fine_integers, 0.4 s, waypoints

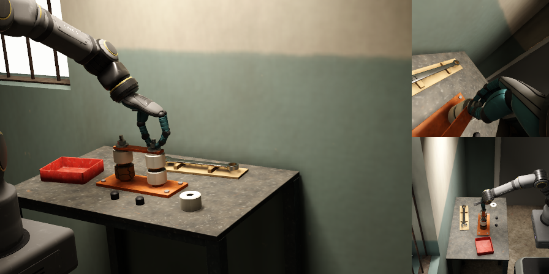R 505 -43 908, 0 0 -100, 15 -99 0, 10, tips 14 28 104, 19 50 104, 5 51 105. Base. Camera -609 -860 1319, 82 50 -28, 51 -86 -6
50512,-4305,90822,-31317,-2340,-9,1049,1389,2754,10420,1934,5025,10427,468,5100,10461,0,0,0

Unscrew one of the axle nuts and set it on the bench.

50449,-4490,90836,-26820,-16363,48,0,1372,4112,9922,1926,4829,10352,550,4710,10335,-8,-6,-1
